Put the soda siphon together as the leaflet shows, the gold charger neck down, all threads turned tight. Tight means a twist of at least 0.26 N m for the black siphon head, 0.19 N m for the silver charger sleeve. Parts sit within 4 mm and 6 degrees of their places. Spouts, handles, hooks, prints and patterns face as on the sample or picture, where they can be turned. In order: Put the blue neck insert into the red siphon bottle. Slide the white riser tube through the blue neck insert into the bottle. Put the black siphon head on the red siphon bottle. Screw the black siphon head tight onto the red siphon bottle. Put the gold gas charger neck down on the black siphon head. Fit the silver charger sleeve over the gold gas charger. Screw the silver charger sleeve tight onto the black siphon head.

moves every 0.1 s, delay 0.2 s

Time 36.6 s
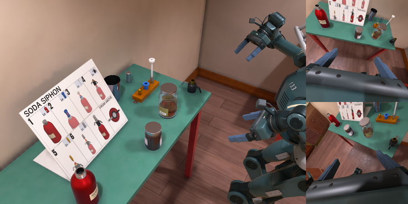C541 R604688540433567468481526595110e666703606 L573685421441567544558498581110e650693355

hold
B503501503
B511504511
B522509523
B533514534
B542519544
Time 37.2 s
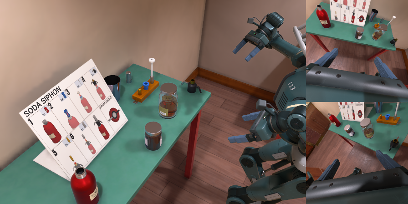C541 R598688538433566466478526594110e658703606 L571685418439567542556498583110e649693355

B550523553
B556525559
B560527563
B561528565
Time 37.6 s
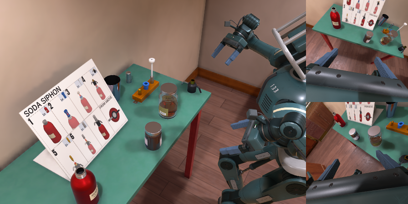C541 R568688527439566456464526590110e617703603 L558685404433567533543498590110e645693353

B560528564
B559527563
B555525559
B548522552
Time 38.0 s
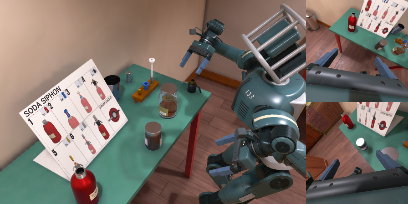C541 R531688506449567446448526581110e565703591 L546685384428567520525498597110e641693351

B541519544
B532514533
B521509522
B510504511
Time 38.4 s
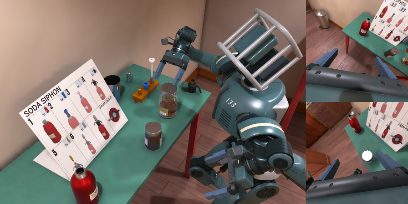C541 R508688487457567439438526574110e531703576 L539685368427567510512498599110e638693348

hold
hold
hold
hold
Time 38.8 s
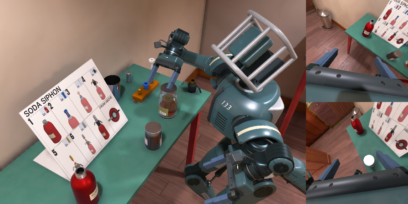C541 R506688485458567438436526572110e527703573 L539685366426567509510498599110e638693348

R498500503501502500460 L495503501
R495501507501505500460 L489505502
R491502514502510500460 L478510504500501501500
R487503521503515500464 L469515506
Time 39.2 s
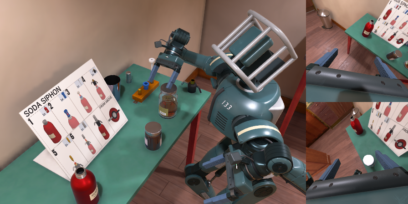C541 R505688486456567440439526575097e527702574 L537686367426567509510498599110e637692347

R485504528504518499500 L461521507500501501500
R484506533505520499500 L457523508500501502500
R484508537505522499500 L454525509500502503500
R486510540505523498500 L454526508500502503500
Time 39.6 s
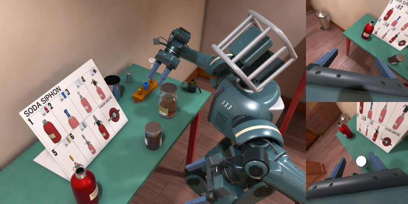C541 R499690497444570457459522589061e531700578 L521694370425566510512498599110e627687341

R488512543504523498500e524490519 L455527507501502503500
R490515545504523497500e528492522 L456528507501502504500
R492517547504523497500 L457529507500503505500
R493520548504522496500 L458530507500503505500
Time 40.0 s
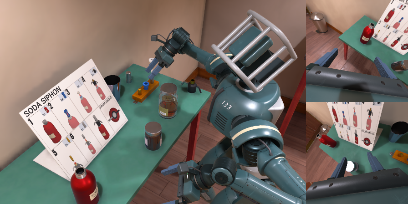C541 R494695515435574482492517598061e541697586 L502705373423562513515498599110e610686334

R494524549504522496500 L459532507501504506500
R496527550503523496500 L460533507501505507500
R498530549503523496500 L462534507502506508500
R498533547503522496500 L463535508502506509500
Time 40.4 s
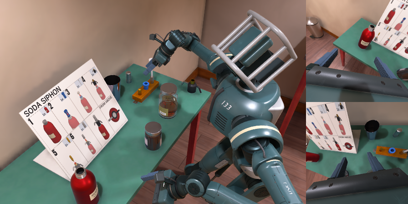C541 R492705536438578507525511596061e552698593 L485718376419556519522498598110e595691330

R499537545502521495500 L465537511502507510500
R500539543502520495500 L466537514503508511500
R501541541502520496500 L467536517503509512500
R502542537501519496500 L468535520504509513500
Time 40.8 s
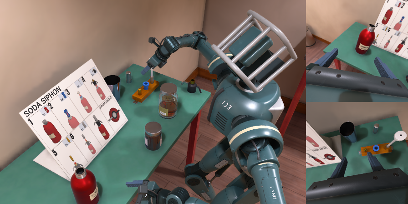C541 R492720556449581528554505584061e563699597 L470733381415543530533498595110e582699330

R502544534500517496500 L469534523505510512500
R501544530500515496500 L470531524505509511500
R501540524500512497500 L470524523504507510500
R500533517500509498500 L473519521503505507500e474528518
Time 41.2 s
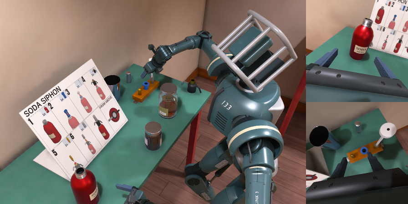C541 R492739570462584540574501567061e569700598 L456747391414525545546499589110e569715335

R499522510 L480510515502503504500e478513513
R499513505 L487505509501501502500e486505508
R500505502 L494502503
R500501500
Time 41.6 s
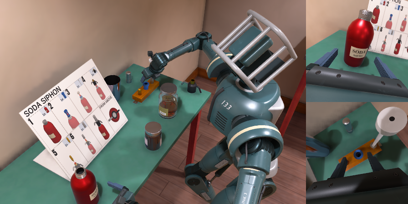C541 R492749576467584543579500561061e570701598 L448753398415518550551500586110e560723341

hold
R500500500500501500500 L500500500
hold
hold
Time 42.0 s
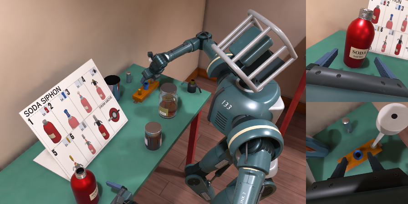C541 R492750576467584543579500561061e570701598 L447753398415518550551500586110e559723341

R499501501 L498502501
R498503502 L494504503
R497508504 L488506506
R497512505 L483508509
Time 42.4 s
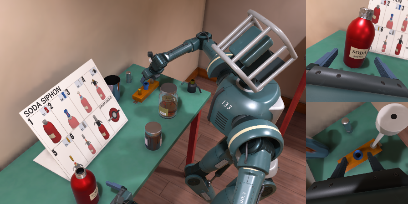C541 R492750576468584543580500561061e569701598 L446754399415518550551500586110e558724342

R497516506 L479510512499500501500
R496517505 L478511513
R497515504 L478510513500500500500
R498510502 L479509511
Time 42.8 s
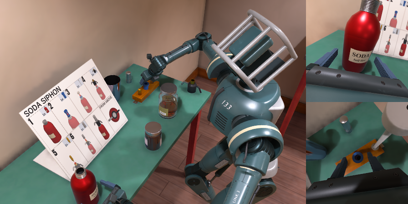C541 R490756579468584543580500561061e569702598 L438758403415517550551501586110e550727348

R499506501501500500500 L482507510
R499504501501500500465 L487505508
L491503505
L495501502
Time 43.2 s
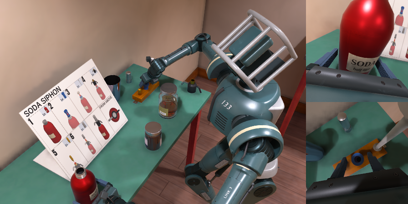C541 R489759579468584544580499561059e569703597 L430761408415517550551500586110e543728354

hold
hold
L500500500500500500466
hold
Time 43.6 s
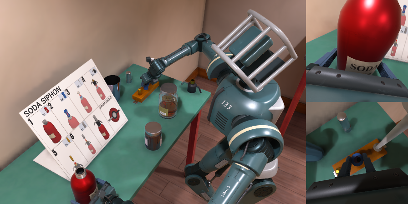C541 R490759579468584544580499561034e569703597 L429761408415517550551500586110e541728355

hold
hold
hold
hold
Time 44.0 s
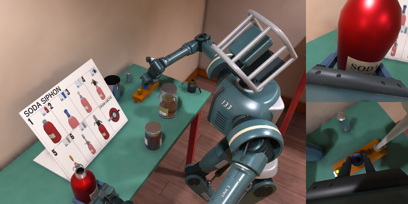C541 R490759579468584544580499561034e569703597 L429761408415517550551500586093e541728355

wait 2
R500496500 L500497500
R500492500 L501494502500501500500
R500484500 L504486508500503500500
R501477499500499500500 L508478516500506501500
R502468497500496500500 L514474526500509501500
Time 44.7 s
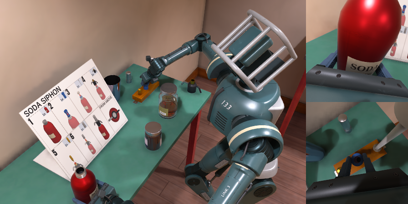C541 R489756579468584544579499561034e569702598 L430759410416518552552500585093e541726354

R502463493500492500500 L518474535500511500500
R503458486500486500500 L522479542500511500500
R504457479500481500500 L524485544500510500500
R505457471500478500500 L525490546500509500500
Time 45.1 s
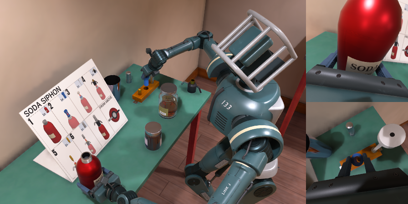C541 R490741576463584539572499570034e571698598 L437750423424518563564500577093e540718352

R505459464500477500500 L525491547501509500500
R505463458500478499500 L525497548501509500500
R504467455499479499500 L525500547500508501500
R504470452499480500500 L526504547500508501500
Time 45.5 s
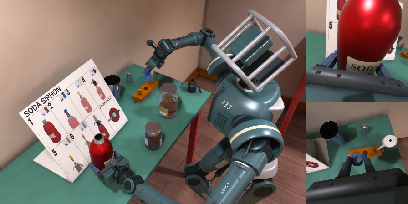C541 R492724561453584526546499589034e570697598 L447747443433518572573500568093e538720354

R503472451500482500500 L526507545500508500500
R502475448500483500500e453505483 L525512543501509500500
R501478447500483500500e456493481 L522517540501509500500
R500481446500484500500e459482479 L519522533500509500500
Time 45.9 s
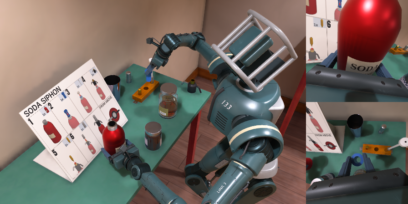C541 R493712541448584512520499598034e554700593 L458750462442518580581500559093e536728361

R499483446500485500500e464476478 L515521523500508500500e495501508
R497486446500485500500e467474476 L509518512500505500500e493500509
R495488445500485500500e469473473 L504514506
R492491445499486500500e470478470 L501507502500501500500
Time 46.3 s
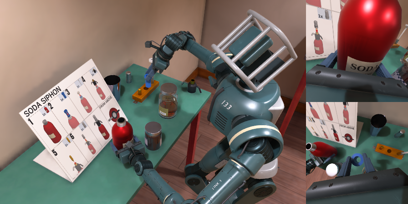C541 R493704517446584500497498600034e537691583 L465759472451517586587500550093e533730366

R490494445499487500500e469485465 L500504500
R487498445500487500500
R484501447500487501500
R480506452499487501500
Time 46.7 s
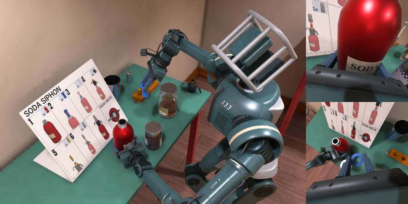C541 R488702494448585490477498597034e524684569 L465761473452518586587500549093e532730367

R477509458499489500500
R478511468500492500500
R482511478500494501500
R488509488
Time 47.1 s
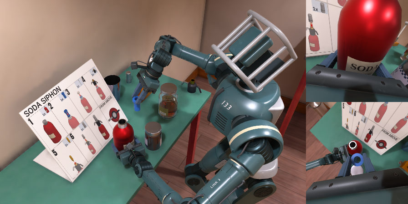C541 R479705476451585481462498593034e515685556 L465761473452518586587500549093e532730367

R493505495
hold
hold
hold
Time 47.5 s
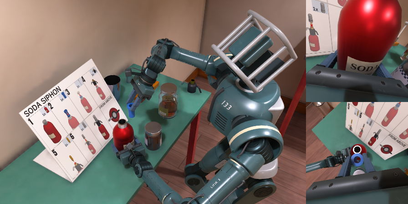C541 R476707473450584480460498592034e514687553 L465761473452517586587500549093e532730367

hold
hold
R500500501
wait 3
R498500499
R495501498
R490502495
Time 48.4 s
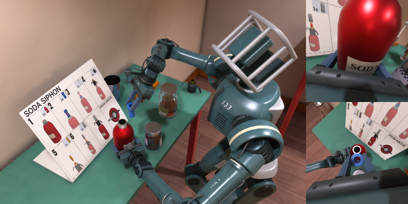C541 R476707473450584480460498592034e514687554 L465761473452517586587500549093e532730367

R486502493499500500500
R484502492
R483503492499500500500
R485504493
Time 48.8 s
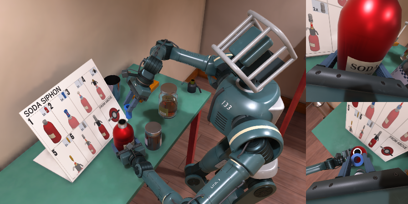C541 R471708471451584479460499592034e513687551 L465761473452517586587500549093e532730367

R489505495
R494506498
R498507499
R500509500
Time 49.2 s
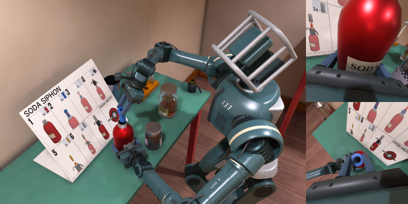C541 R466710468451584479460500592034e512689548 L465761473452517586587500549093e532730367

R500511500
R500514500
R500517500
R500519501
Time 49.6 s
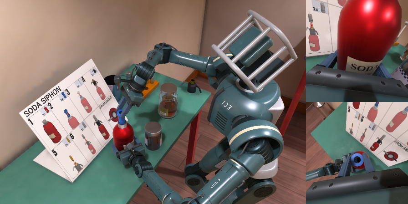C541 R465714468450584479460500592034e512691549 L465761473452518586587500549093e532730367

R500518501
R500515500
R500511500
R500507500
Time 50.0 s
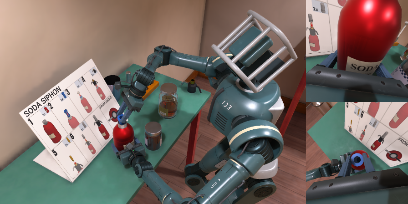C541 R465722469450584479460499592034e512695550 L465761473452517586587500549093e532730367

R500504500
hold
hold
R500501500
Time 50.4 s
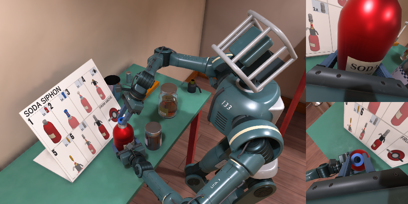C541 R465724468450584478460500592034e512696550 L465761473452517586587500549093e532730367

R500500500500500499512
hold
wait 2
R500499500500500500513
R501496501
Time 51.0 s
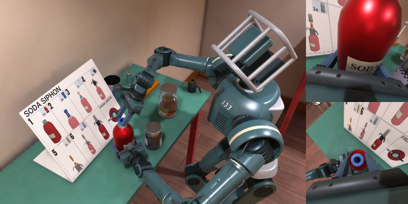C541 R465724468451584478460500592046e512696550 L465761473452517586587500549093e532730367

R502490502
R505482508500503501500
R509475516500506501500e505483511
R512472529500509500500
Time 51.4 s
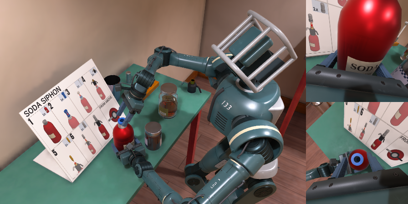C541 R466721469451584479460500592059e512694551 L465761473452517586587500549093e532730367

R514473539500511500500
R516478546500511500500
R517483550500510500500
R518487554500510500500
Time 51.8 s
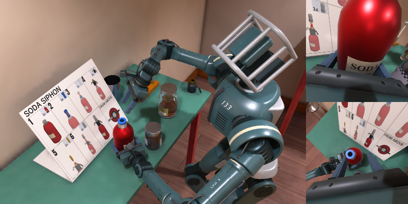C541 R472710482447584485473500596059e518688561 L465761473452517586587500549093e532730367

R518491554500509500500
R517494555500509500500
R517495555500508500500
R517497554500508500500
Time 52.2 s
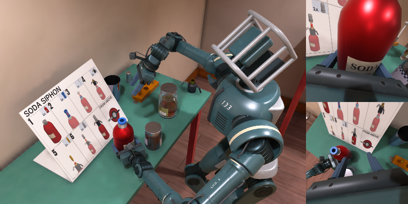C541 R479705505445583492487500599059e531688577 L465761473452517586587500549093e532730367

R517498554500508500500
R517499555500508500500
R517500555501508500500
R516502555501508500500
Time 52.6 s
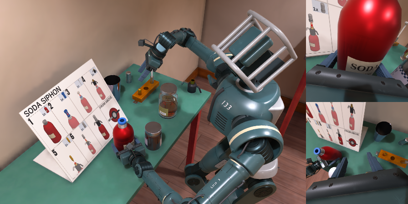C541 R487703528444583499498501600059e550690591 L465761473452517586587500549093e532730367

R516503555500508500500
R516504555500509500500
R515505555500509500500
R514508555500510501500
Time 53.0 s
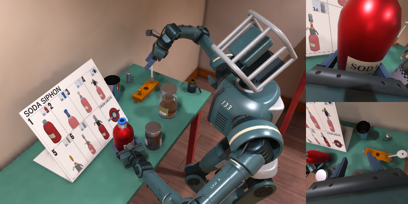C541 R494704551444583505510500599059e573692599 L465761473452517586587500549093e532730367

R513510555500511501500
R511515553501512501500e539502498
R508519549501513500500e530502497
R503522538500511500500e520503498
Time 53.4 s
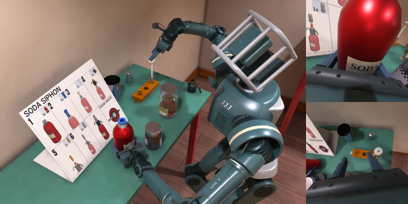C541 R500708575445582514525501597059e593693599 L465761473452517586587500549093e532731367

R500522528500509500500e513500498
R498517515500506500500
R498512506
hold
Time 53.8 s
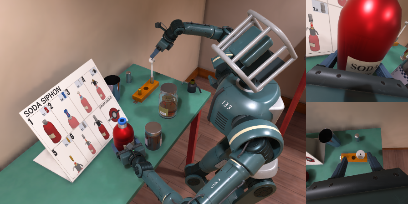C541 R502717589447582522539500592059e599693598 L465761473452517586587500549093e532730367

hold
R500500500
hold
hold
R498502501501500500500
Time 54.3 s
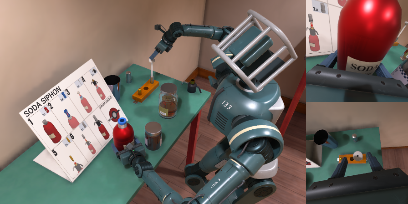C541 R501719590448582523540500592059e600693598 L465761473452517586587500549093e532730367

R497505501
R495510502
R494514502
R494515502
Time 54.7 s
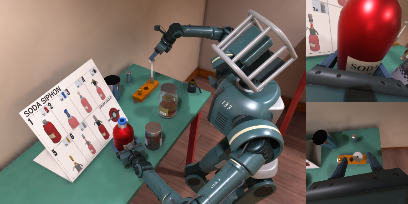C541 R500721591448582523540500592059e599693598 L465761473452517586587500549093e532730367

R495514502501500500500
R497510501
R499505501
hold
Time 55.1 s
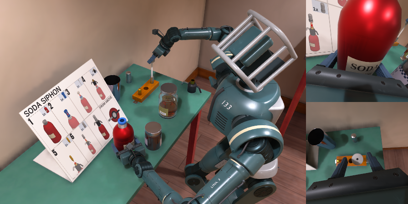C541 R498726591448582524540499592059e598692598 L465761473452517586587500549093e532730367

hold
R500500499500500500465
hold
R500500500
